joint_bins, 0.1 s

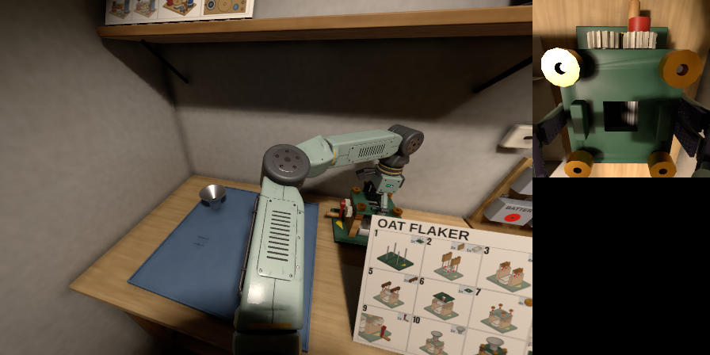R joints -1 112 96 73 67 91 -150, 706 -362 120, 0 0 -100, 98 -20 0, 115. Torso joints 600. Base. Camera 245 1 549, 83 1 -56, 1 -100 0

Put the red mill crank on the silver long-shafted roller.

128 128 128 129 129 128 133 212 128 128 128 128
